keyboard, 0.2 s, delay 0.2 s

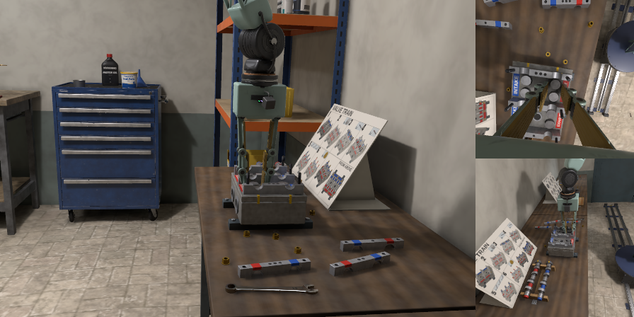R 55 304 1064, 0 100 0, -99 0 -13, 37. Base. Camera 427, 1 23 97, 100 -3 0

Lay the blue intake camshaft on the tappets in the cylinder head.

> d1 r32 w8 q2
